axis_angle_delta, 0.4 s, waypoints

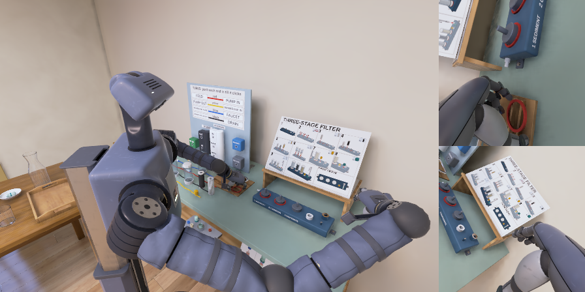R 698 -141 260, 29 31 -91, 22 90 38, 96, tips 15 -12 123, 21 106 124, 4 106 125, -13 107 122, -28 104 102. L 404 385 25, 0 38 -92, -100 0 0, 44, tips 15 -6 124, 15 -87 126, 6 -43 74, -10 -40 66, -22 -39 60. Base. Camera 213 -602 742, 9 91 -41, 99 -12 -3

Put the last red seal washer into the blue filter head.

right position: 0.0 0.1 0.0; rotation: -0.32 -0.06 -0.95 0.9
left position: 0.0 0.0 0.0; rotation: 0.24 0.94 -0.25 0.2; gripper: 3.4; thumb: 0.0 -0.9 0.0; index: 0.0 0.8 0.0; middle: 0.0 0.0 -0.2; ring: 0.0 -0.1 -0.2; little: 0.1 0.0 -0.2
base: 0.1 0.0 0.0
